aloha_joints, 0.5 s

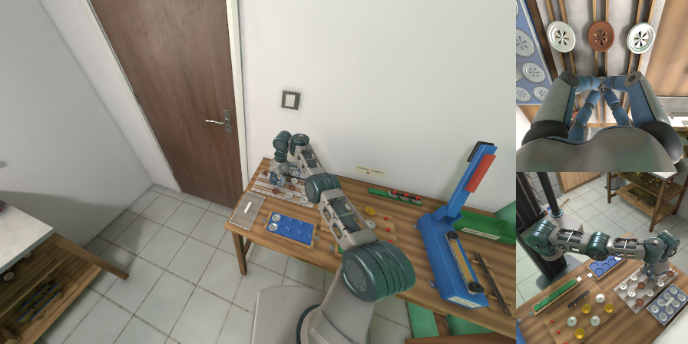R joints 33 -55 82 8 -49 90 -51, 665 162 35, 0 0 -100, -53 85 0, 19, tips 0 -19 157, 19 0 158, 0 19 157, -19 0 157. Torso joints 547. Base. Camera 20 175 723, 71 11 -70, 15 -99 0
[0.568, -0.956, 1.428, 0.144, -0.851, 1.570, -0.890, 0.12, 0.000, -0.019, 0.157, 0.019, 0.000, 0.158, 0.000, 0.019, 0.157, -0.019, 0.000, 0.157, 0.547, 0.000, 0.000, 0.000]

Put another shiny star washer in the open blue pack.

[0.733, -1.150, 1.322, 0.251, -0.920, 1.569, -0.790, 0.02, 0.000, -0.012, 0.153, 0.007, 0.000, 0.152, 0.000, 0.009, 0.152, -0.006, 0.000, 0.151, 0.547, 0.000, 0.000, 0.000]
